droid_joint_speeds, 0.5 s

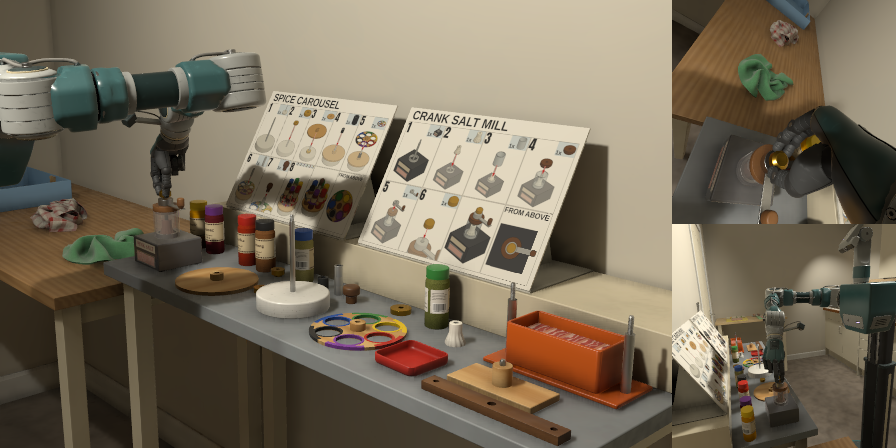R joints 94 22 -104 98 85 -42 11, 512 119 167, 0 -2 -100, 38 92 -2, 18, tips 17 28 124, 24 60 125, 6 62 125, -10 43 56, -22 42 51. Torso joints 754. Camera -644 -1472 569, 71 66 -24, 68 -73 0

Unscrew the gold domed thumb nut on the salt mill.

[-0.27, -0.25, 0.36, -0.71, 1.00, -0.84, -2.27, 0.97, 0.000, 0.000, 0.000, 0.000, 0.000, 0.000, 0.000, 0.000, 0.000, 0.000, 0.000, 0.000, 0.000, 0.000, 0.000, 0.004]
